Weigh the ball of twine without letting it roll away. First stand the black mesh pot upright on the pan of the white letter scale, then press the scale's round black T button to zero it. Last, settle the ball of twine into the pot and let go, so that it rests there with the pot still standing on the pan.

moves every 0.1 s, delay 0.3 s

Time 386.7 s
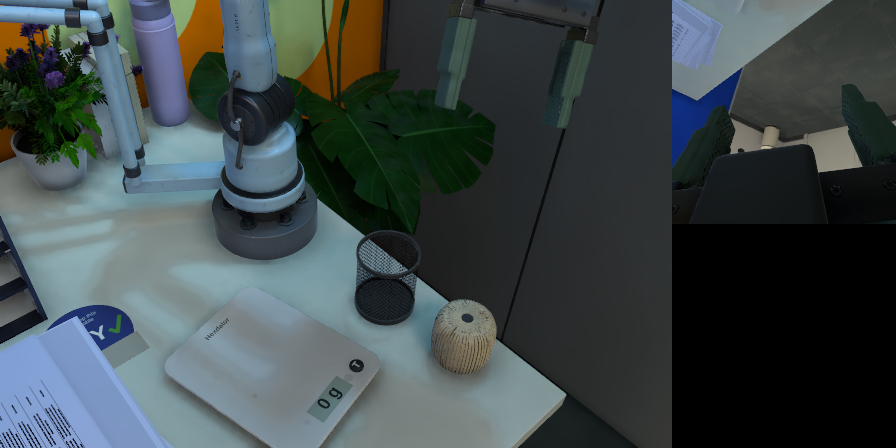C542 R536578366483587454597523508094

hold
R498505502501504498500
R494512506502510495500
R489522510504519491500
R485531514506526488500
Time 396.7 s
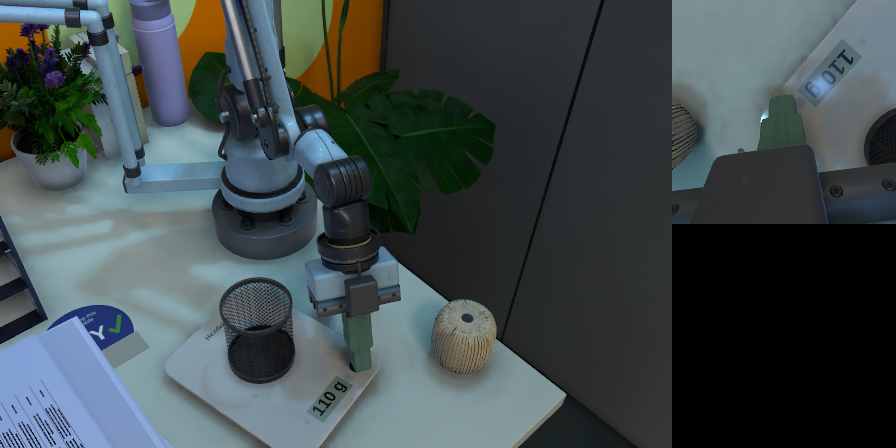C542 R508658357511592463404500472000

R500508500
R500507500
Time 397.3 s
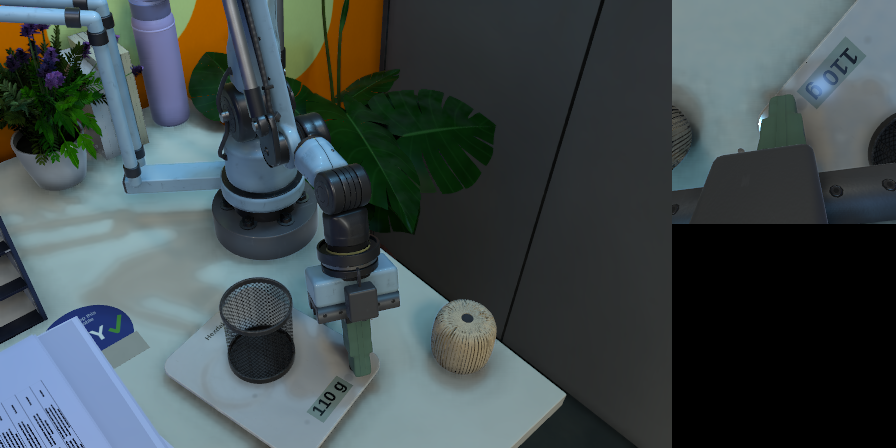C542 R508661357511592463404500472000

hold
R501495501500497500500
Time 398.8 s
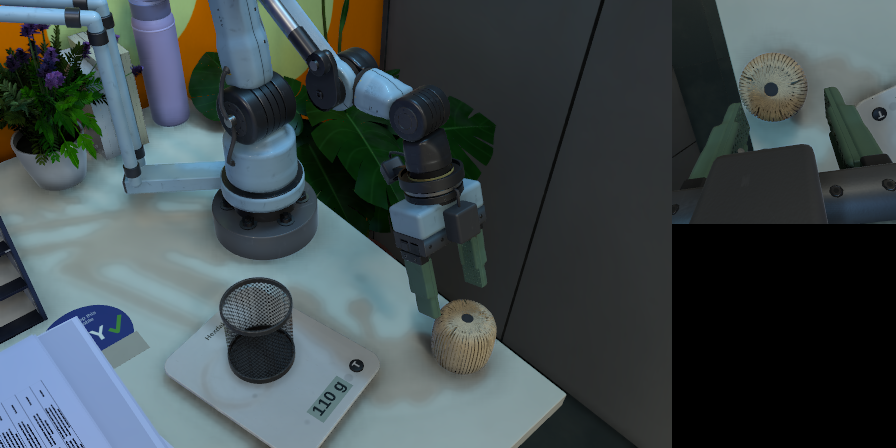C542 R538643370525592471424500435081

hold
hold
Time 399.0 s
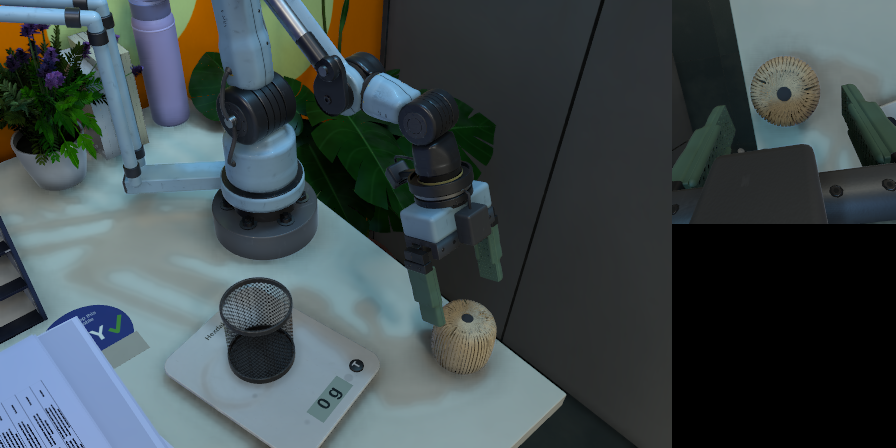C542 R539644370525592471426500433094

hold
R502508497
R504517494
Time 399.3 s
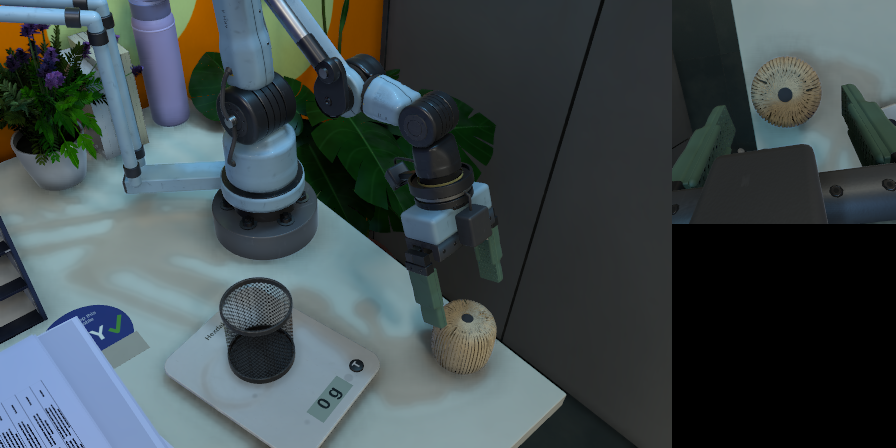C542 R539644370526592472426500432094

R506522493
R506523493
R506520494
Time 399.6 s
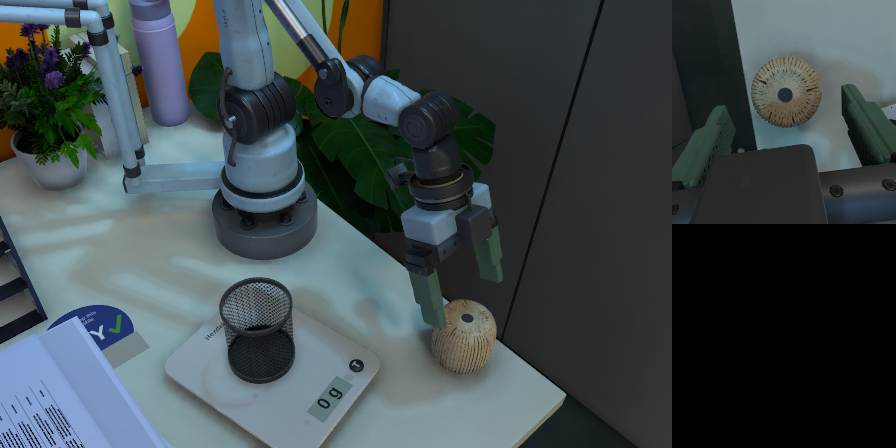C542 R539645370526592472426500432094

R504515495
R502508497
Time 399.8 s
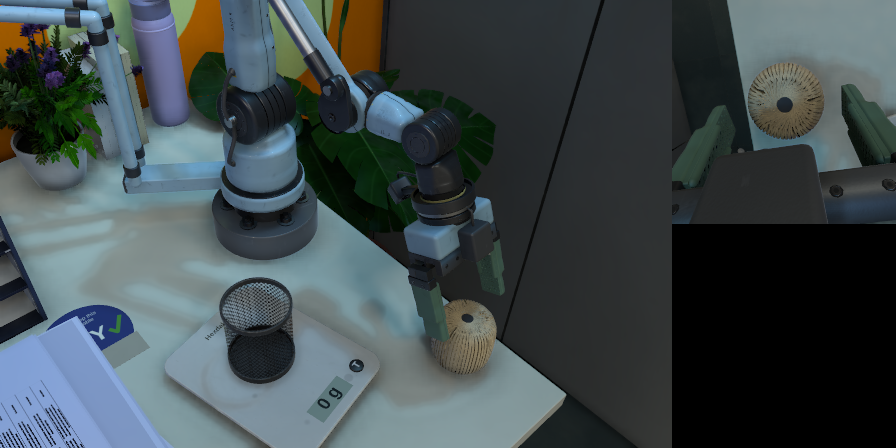C542 R540649368526592472426500432094

hold
hold
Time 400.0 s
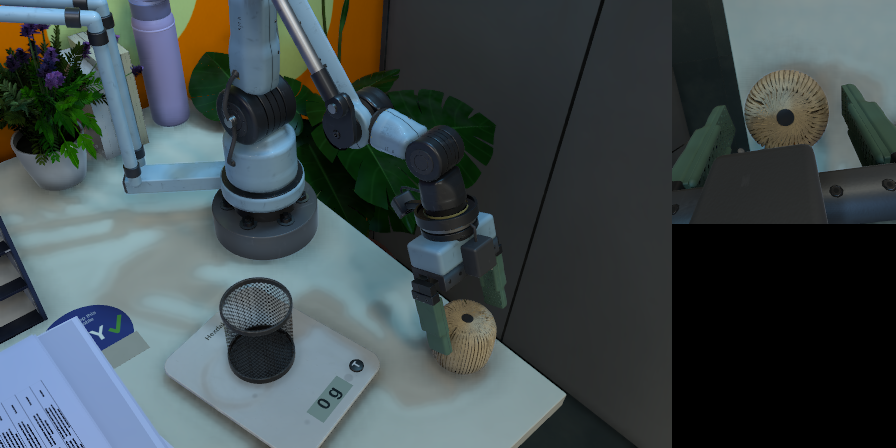C542 R542654367526592472426500432094

R500500500500500500474
hold
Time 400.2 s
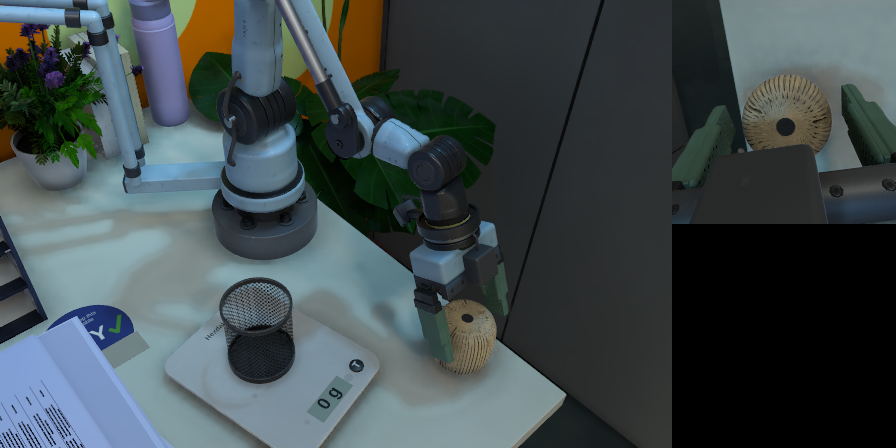C542 R542656366526592472426500432094

hold
hold
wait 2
